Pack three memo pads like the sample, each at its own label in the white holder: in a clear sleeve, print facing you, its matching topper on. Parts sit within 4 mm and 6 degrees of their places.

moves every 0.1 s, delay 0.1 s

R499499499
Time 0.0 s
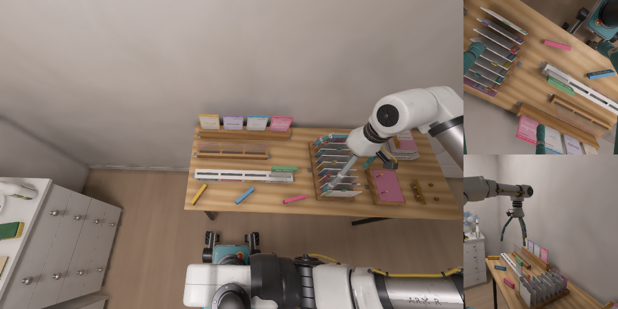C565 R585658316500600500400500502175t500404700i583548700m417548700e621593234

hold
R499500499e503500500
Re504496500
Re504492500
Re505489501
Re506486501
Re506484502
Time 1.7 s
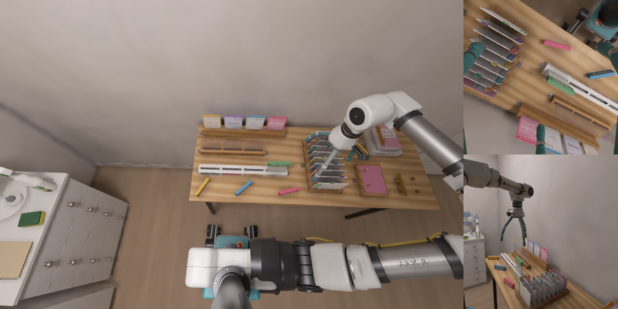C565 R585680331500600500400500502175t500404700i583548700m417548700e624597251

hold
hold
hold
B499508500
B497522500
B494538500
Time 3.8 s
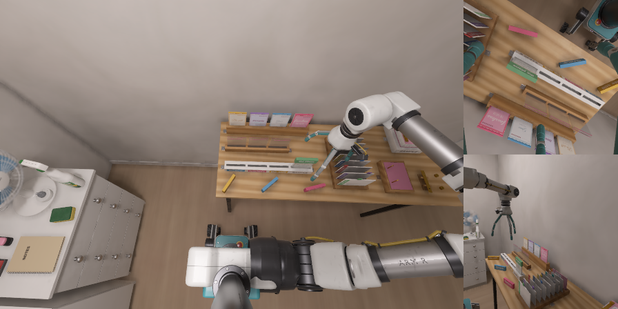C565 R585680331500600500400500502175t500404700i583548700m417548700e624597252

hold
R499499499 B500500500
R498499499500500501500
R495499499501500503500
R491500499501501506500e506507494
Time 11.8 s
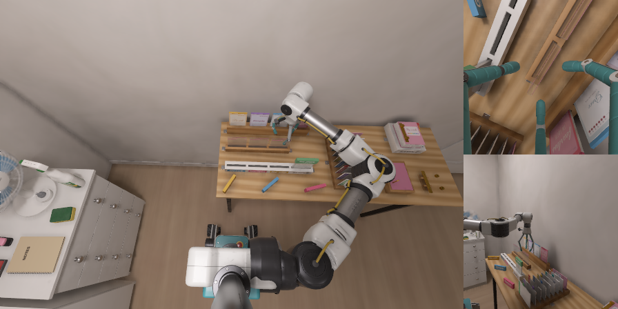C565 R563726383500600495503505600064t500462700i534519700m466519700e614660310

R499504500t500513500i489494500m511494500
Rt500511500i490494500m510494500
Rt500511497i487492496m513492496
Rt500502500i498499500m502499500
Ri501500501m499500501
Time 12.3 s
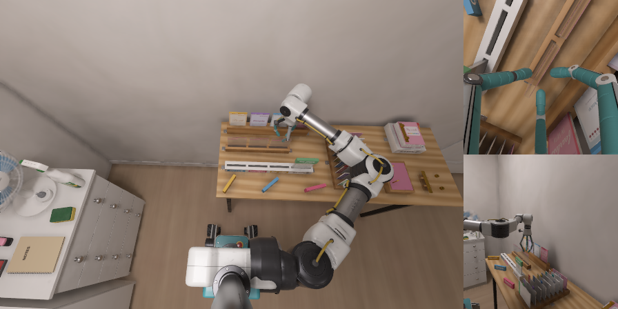C565 R563728384500600495503505600022t500482698i515509698m485509698e614661310

R498502500t500498501
R497508500
R497516501
R498521500
R499521500e498506502
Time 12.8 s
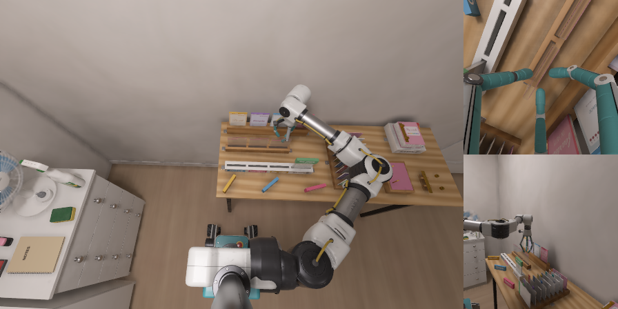C565 R563731384500600495503505600028t500480699i518510700m482510700e613663311

R499519499
R499513499500500500500
hold
hold
R498500499
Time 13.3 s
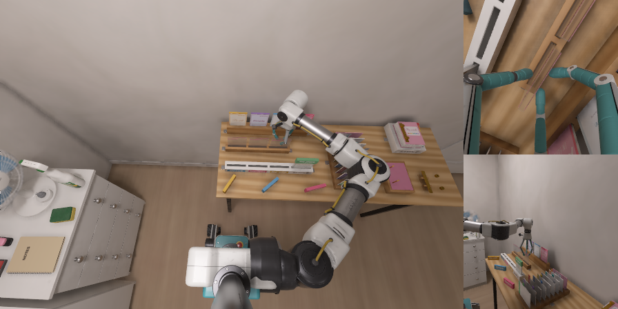C565 R563738384500600495503505600028t500480699i518510700m482510700e613664311

Rt500505500i495497500m506497500
Rt500511500i490494500m510495500
Rt500503499i495497498m505498498
Rt500506498i490495496m509495496
Rt500510496i487492495m512492495
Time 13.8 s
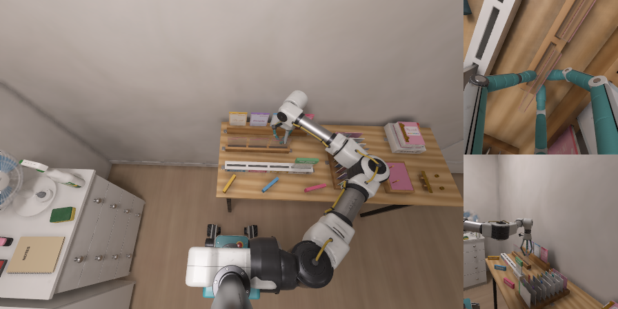C565 R563738384500600495503505600014t500486700i512507700m489507700e613664311

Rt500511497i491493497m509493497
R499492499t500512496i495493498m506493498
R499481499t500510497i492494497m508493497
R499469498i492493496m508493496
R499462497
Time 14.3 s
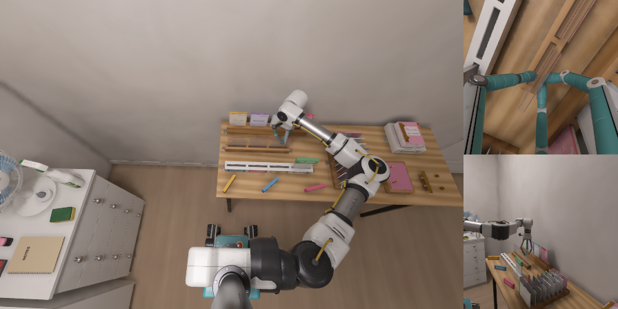C565 R563737384500600495503505600006t500487699i506505698m494505698e613663311

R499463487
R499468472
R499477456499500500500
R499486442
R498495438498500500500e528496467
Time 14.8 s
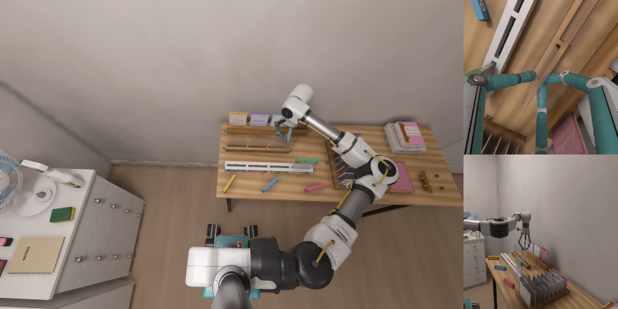C565 R563724377500600495503505600006t500487699i505505697m495505697e617659307

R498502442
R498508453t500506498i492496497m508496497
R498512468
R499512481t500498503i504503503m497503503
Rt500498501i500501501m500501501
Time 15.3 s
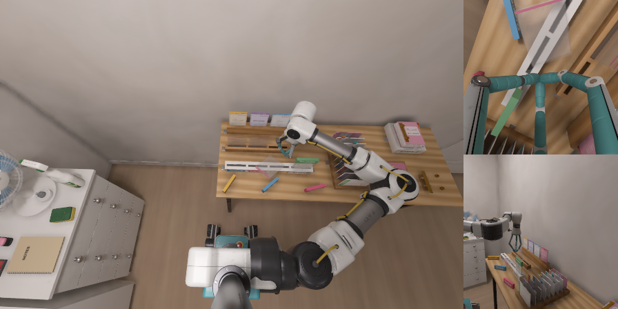C565 R563724357500600494503506600000t500493697i504502696m495502696e627658296

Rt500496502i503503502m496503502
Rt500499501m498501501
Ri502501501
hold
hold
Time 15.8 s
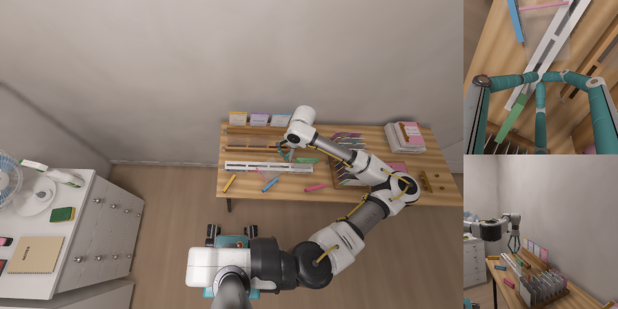C565 R563727355500600493503507600006t500490700i508505699m492505699e627659295

R490503494500502500500t500498500i502501500m498501500
R481507489500504500500t500493500i507504500m494504500
R473511484501510500500t500488500i511506500m489506500
R471512483501516499500t500485500i514508500m486508500
R472512483501521499500t500484500i514508500m485509500
